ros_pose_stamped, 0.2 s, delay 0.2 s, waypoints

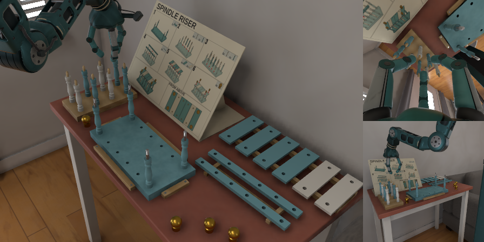R 479 182 195, -1 -1 -100, -98 -22 1, 38, tips 0 -28 152, 24 14 152, -24 14 152. Base. Camera -78 -726 763, 54 57 -62, 74 -68 1
pose: {position: {x: 0.4790, y: 0.1820, z: 0.1951}, orientation: {x: 0.781, y: -0.624, z: -0.001, w: 0.005}}
gripper: {position: 0.0381}
thumb: {thumb_x: 0.0000, thumb_y: -0.0276, thumb_z: 0.1524}
index: {index_x: 0.0236, index_y: 0.0136, index_z: 0.1522}
middle: {middle_x: -0.0236, middle_y: 0.0136, middle_z: 0.1522}
base: {forward: 0.0000, left: 0.0000, turn_left: 0.000}

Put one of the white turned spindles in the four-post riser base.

pose: {position: {x: 0.4782, y: 0.2018, z: 0.1551}, orientation: {x: 0.792, y: -0.610, z: 0.000, w: 0.001}}
gripper: {position: 0.0382}
thumb: {thumb_x: 0.0000, thumb_y: -0.0278, thumb_z: 0.1525}
index: {index_x: 0.0239, index_y: 0.0136, index_z: 0.1520}
middle: {middle_x: -0.0239, middle_y: 0.0136, middle_z: 0.1520}
